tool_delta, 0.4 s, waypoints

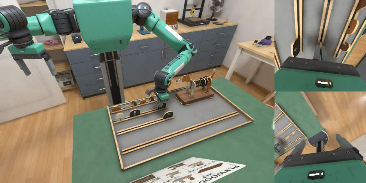R -427 297 503, 0 100 1, -100 0 7, 110. L 123 628 618, 0 100 0, -33 0 94, 5. Base. Camera 687, -2 64 77, 100 3 0

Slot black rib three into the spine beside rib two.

R500500500 L496495473500500497495 B500500500
